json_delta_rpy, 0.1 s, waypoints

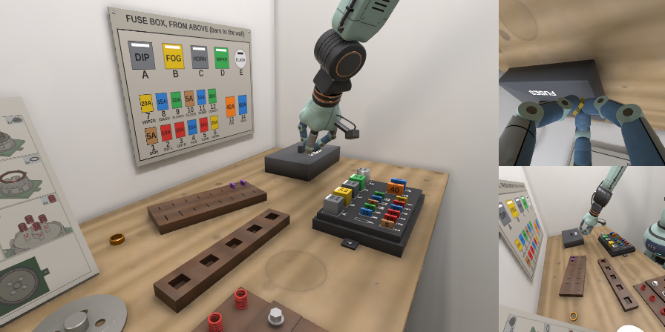R 450 -266 100, 30 -44 -85, 84 55 1, 2, tips 0 -12 146, 6 5 144, -6 5 144. Base. Camera 278 412 282, 44 -84 -31, -89 -45 -4

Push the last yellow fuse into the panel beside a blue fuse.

{"arm": {"position": {"x": -0.3, "y": -0.7, "z": 0.1}, "rotation": {"roll": 5.7, "pitch": -1.4, "yaw": -8.2}, "grip": 0.00, "thumb": {"thumb_x": 0.0, "thumb_y": 11.3, "thumb_z": -5.8}, "index": {"index_x": -8.6, "index_y": -6.3, "index_z": -6.0}, "middle": {"middle_x": 8.5, "middle_y": -6.2, "middle_z": -6.1}}, "base": {"forward": 0.1, "left": 0.4, "turn_left": 0.0}}
